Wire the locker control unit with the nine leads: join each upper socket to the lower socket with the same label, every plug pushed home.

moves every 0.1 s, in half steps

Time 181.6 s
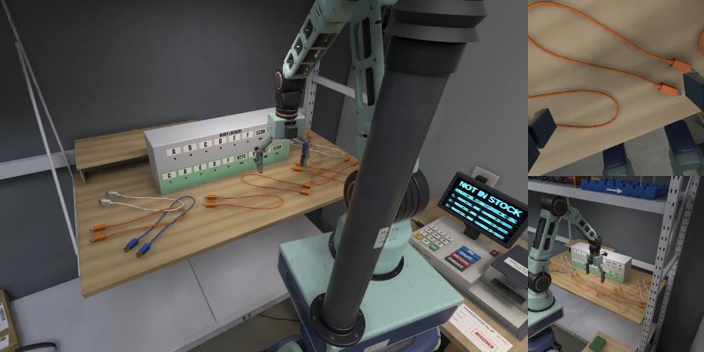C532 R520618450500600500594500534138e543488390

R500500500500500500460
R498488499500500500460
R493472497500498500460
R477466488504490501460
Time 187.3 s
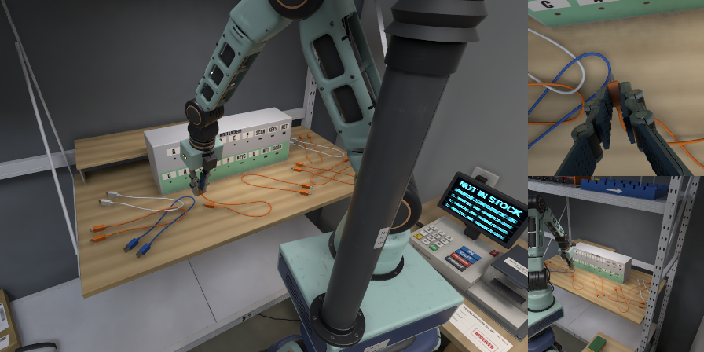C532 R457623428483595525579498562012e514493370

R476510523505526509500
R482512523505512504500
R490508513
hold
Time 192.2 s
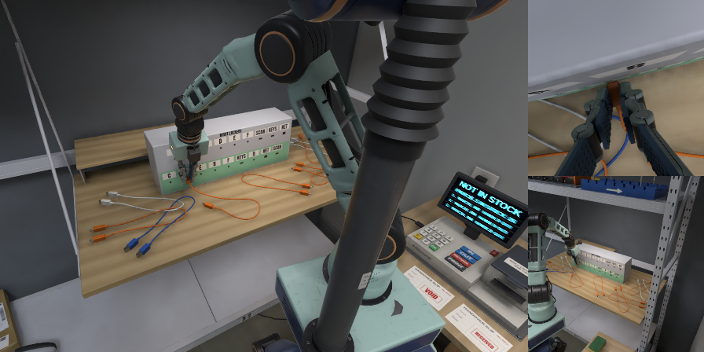C532 R445625444481594529585501553012e513514372

hold
R503502497499500497518
hold
hold
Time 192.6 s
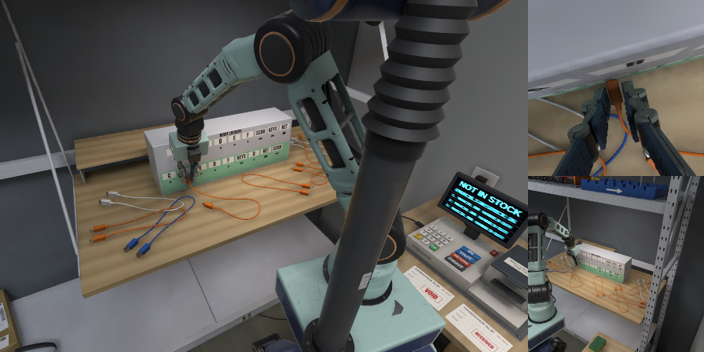C532 R446626444482594528585501553018e513514372

hold
hold
hold
R502492494
R510478485
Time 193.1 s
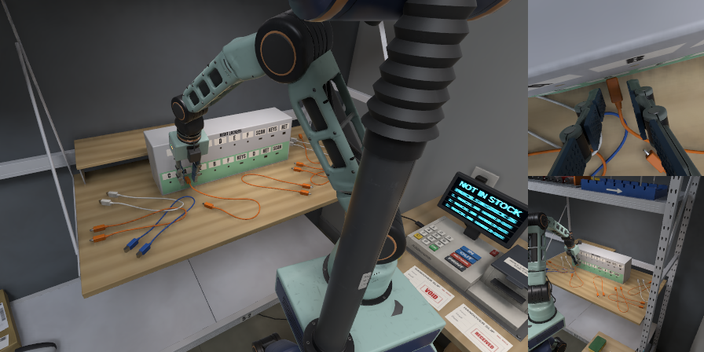C532 R446624443482594528585500553030e513514371

R515470480498492499500
R516472481496482499500
R516478483494474498500
R516482481493470497500
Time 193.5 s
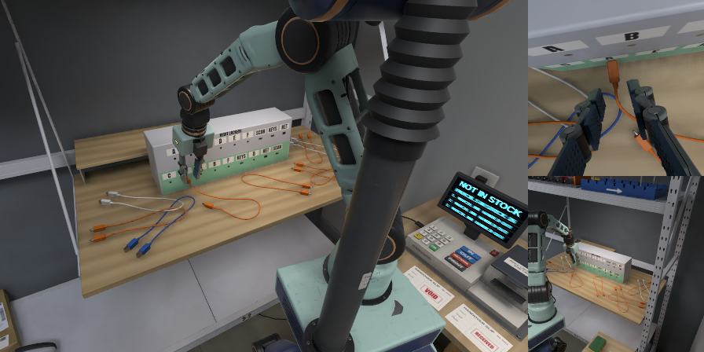C532 R449619438479595523576501565030e521510371

R519484480492470499500
R523488481492468499500
R527492481494468500500
R530496478497468501500
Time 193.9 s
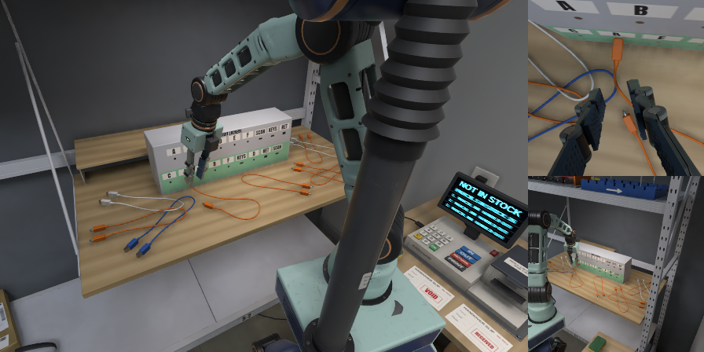C532 R454616435476596514561504579030e528507373

R533498477501468503500
R535502477505468504500
R536506476507470505500
R536510476509476506500
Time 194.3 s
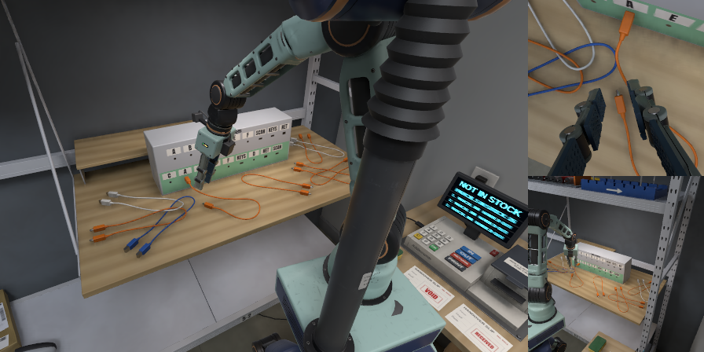C532 R462617429469595511539502592030e537504371

R530516480507482505500
R520524487
R509522493
R503512497
